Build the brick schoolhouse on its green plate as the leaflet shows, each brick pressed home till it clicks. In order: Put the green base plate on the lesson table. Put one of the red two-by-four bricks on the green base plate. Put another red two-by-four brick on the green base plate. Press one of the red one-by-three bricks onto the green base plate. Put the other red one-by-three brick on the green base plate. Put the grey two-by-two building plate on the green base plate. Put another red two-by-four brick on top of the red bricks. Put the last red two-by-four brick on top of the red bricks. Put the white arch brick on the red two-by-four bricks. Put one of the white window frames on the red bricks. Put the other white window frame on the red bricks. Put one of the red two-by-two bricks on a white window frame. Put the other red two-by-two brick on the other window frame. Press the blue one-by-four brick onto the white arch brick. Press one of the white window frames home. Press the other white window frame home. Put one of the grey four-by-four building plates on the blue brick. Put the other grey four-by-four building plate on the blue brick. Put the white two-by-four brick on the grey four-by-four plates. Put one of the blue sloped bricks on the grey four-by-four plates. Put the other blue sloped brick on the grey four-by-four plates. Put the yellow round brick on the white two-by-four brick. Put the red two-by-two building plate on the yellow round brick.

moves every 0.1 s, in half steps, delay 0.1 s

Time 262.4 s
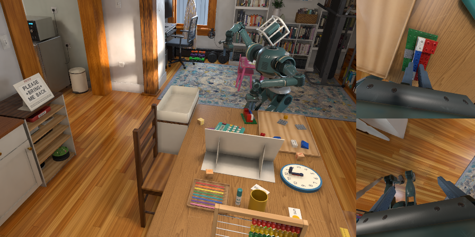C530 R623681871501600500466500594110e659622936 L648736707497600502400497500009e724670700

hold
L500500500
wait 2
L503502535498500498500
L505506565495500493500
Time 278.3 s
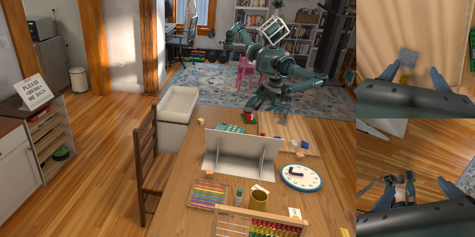C530 R623681871501600500466500594110e659621936 L703741691499600500419500558078e774675715

L517516494
L504510499
hold
hold
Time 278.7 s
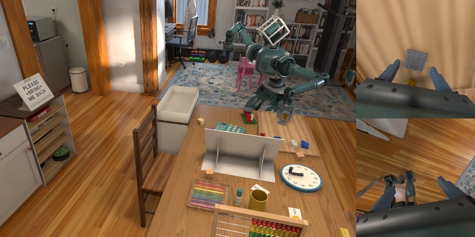C530 R623681871501600500466500594110e659621936 L708745690500600500421500562078e776675717

hold
hold
L500512500
L502524500500502500500
L502528500
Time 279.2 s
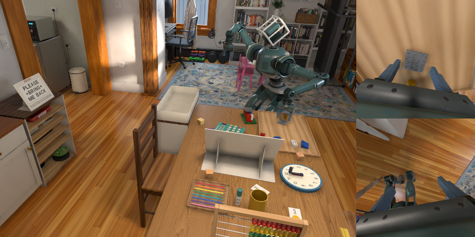C530 R623681871501600500466500594110e659621936 L708747690500600500421500562078e776675716

L502526500
L500524500
L500520500
L500514500
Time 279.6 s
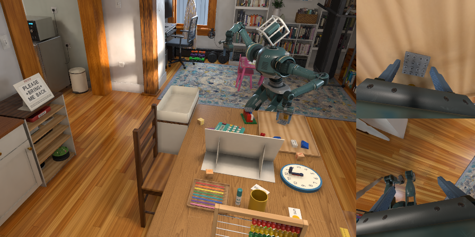C530 R623681871501600500466500594110e659621936 L708752690500600500422500562078e775674715

L500510500500500500474
L500504500
hold
L500498500
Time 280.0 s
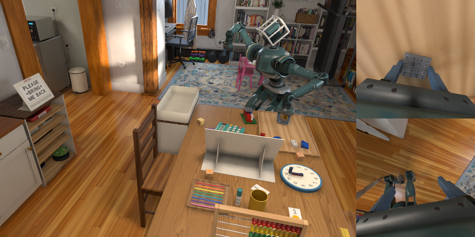C530 R623681871501600500466500594110e659621936 L708754690500600500422500562063e774674715

Le502508502
hold
hold
L500480500
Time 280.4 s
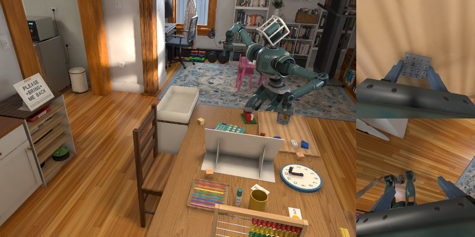C530 R623681871501600500466500594110e659621936 L708754690500600500422500562063e775675715

L498456500
L486438502500496500500
L467430504500490500500
L438436508500480500500
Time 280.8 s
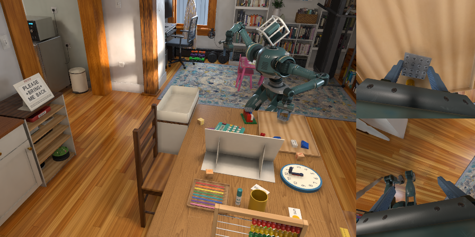C530 R623681871501600500466500594110e659621936 L706743690500600500420500561063e776675716

L414452511500472500500
L400472511500470500500
L391486512500468500500
L391496514500466500500
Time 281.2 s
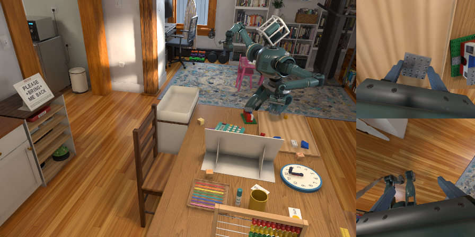C530 R623681871501600500466500594110e659621936 L687734692500600500410500543063e763673708

L391500514500464502500
L391500514500464502500
Re500500498 L393500512498466500500e395488484
L404500511498470500500e402484493
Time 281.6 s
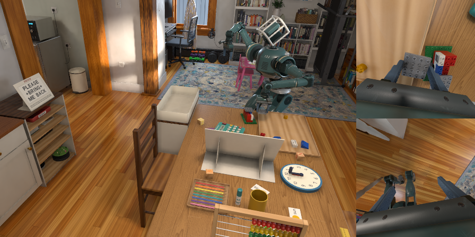C530 R623681871501600500466500594110e659621936 L663734695500600501402500518063e741671701

L420500508500476502500e424492498
L443500506500482502500
L459502505500488500500
L477502503500494500500
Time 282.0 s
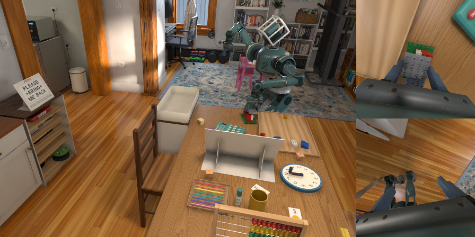C530 R623681871501600500466500594110e659621936 L647734697500600500400500501063e723670700

L494504501
hold
hold
L500502500
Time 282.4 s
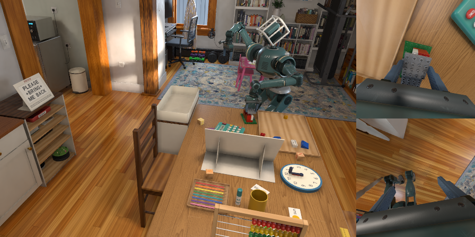C530 R623681871501600500466500594110e659621936 L646734697500600500400500500063e720670700

hold
hold
hold
L500506500
L500510498500498500500
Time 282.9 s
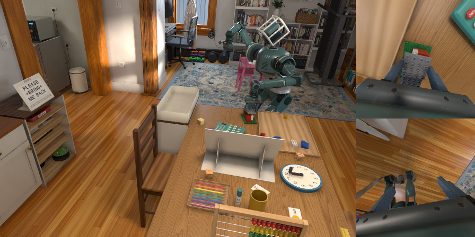C530 R623681871501600500466500594110e659621936 L646735697500600500400500500063e720670700

L500514500
L500512502
L500510502
L500508500
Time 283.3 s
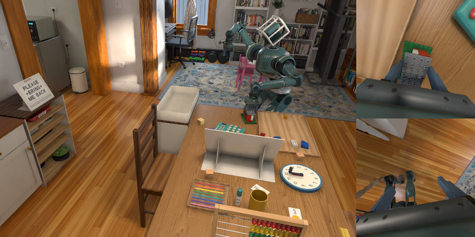C530 R623681871501600500466500594110e659621936 L646737697500600500400500499063e720671700

hold
hold
L500504500
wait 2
L500516500
L500526500
L500528500
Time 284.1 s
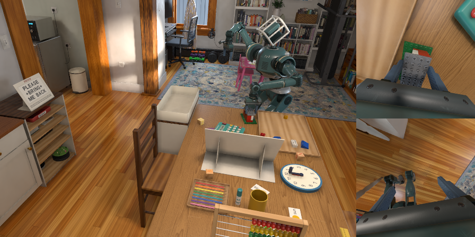C530 R623681871501600500466500594110e659621936 L646738697500600500400500499063e720671700

L500530500
hold
hold
hold
L500514500
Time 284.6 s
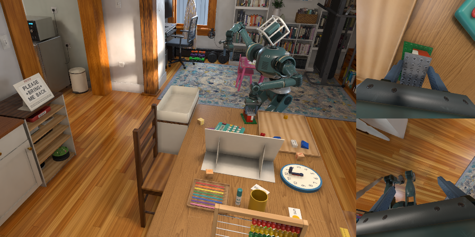C530 R623681871501600500466500594110e659621936 L646739697500600500400500499063e719671700

L500502500500500500510
L500500500500500500508
hold
hold
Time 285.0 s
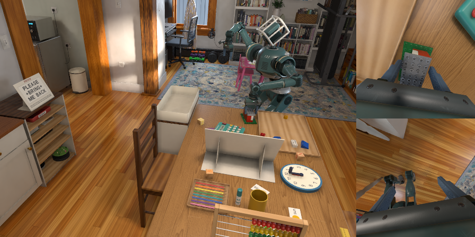C530 R623681871501600500466500594110e659621936 L646739697500600500400500499071e720671700

L500496500
L500480500
L504462497
L529468482
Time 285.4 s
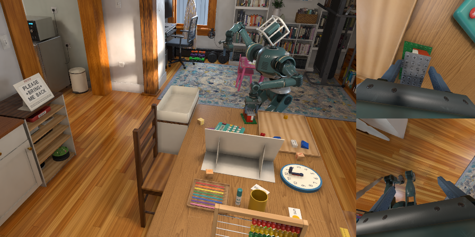C530 R623681871501600500466500594110e659621936 L646736697500600500400500499071e720671700

L557484465500500500475
L581496454
L588498447
L592500446
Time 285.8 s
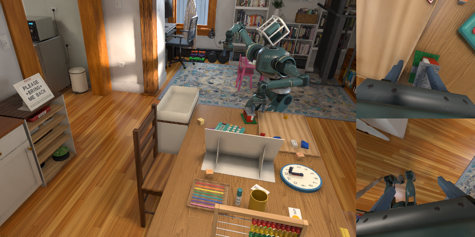C530 R623681871501600500466500594110e659621936 L659733689500600500400500499057e731670700

L594500446
L592500446500498500500
L592500444
L592500444
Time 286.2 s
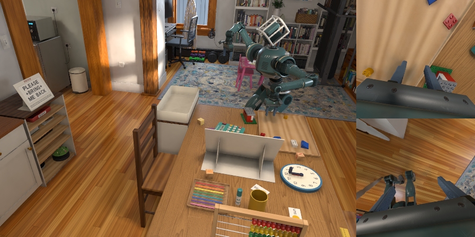C530 R623681871501600500466500594110e659621936 L679733677499600500400499498046e748672702

L590500445e554510521
L592500444500498498500e547512522
L592500444e541512522
L592500446
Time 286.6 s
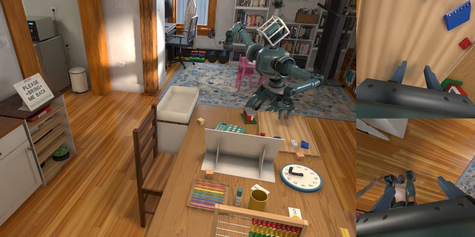C530 R623681871501600500466500594110e659622936 L699732665500600500400500497046e761673707

L592502446
L592502446
L590502445
L592506444500498500500
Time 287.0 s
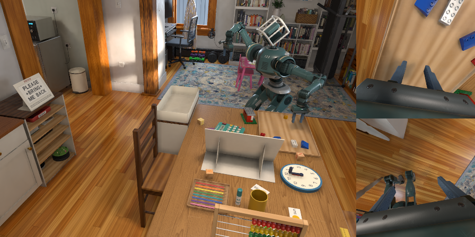C530 R623681871501600500466500594110e659621936 L719733653500600500400500497046e768674710

L590512445e503508504
L584518449
L575522453
L559520466
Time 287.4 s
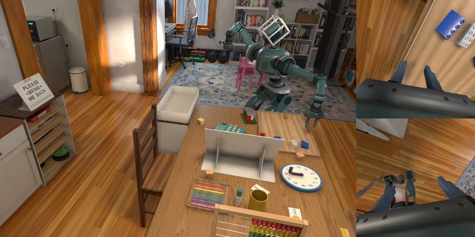C530 R623681871501600500466500594110e659621936 L738736642499600501400499496046e768675711

L544516476
L522508487
L507502495498498500500
hold
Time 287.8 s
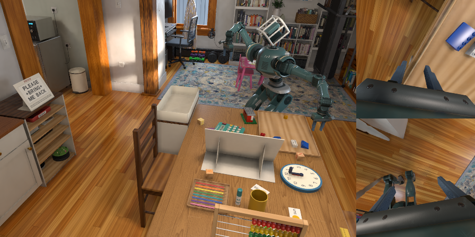C530 R623681871501600500466500594110e659621936 L746739637499600500400500496046e766675710

hold
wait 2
B501502497
B504508488
B508517475
